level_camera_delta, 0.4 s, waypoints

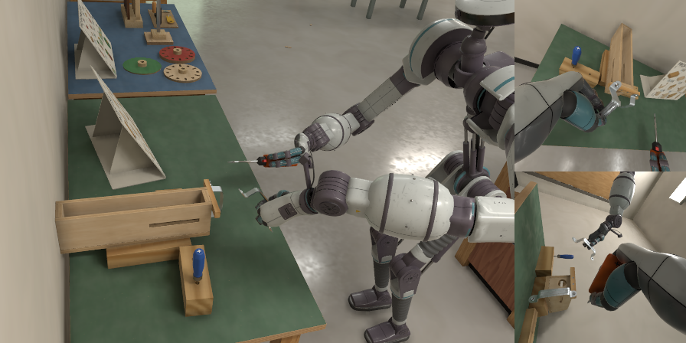R 159 888 1257, -92 14 -38, 26 -52 -82, 36, tips 26 30 154, 30 87 155, 5 85 154. L 141 840 987, -9 55 83, 74 -51 43, 2, tips 22 -47 153, 29 -69 155, 7 -69 154. Base. Camera 1888, 8 60 80, 99 -13 0

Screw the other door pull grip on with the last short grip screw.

R500499500500500500485t500528492i500482495m501494499 L486590532514505557498t502477491i500516494m500508497 B500500500
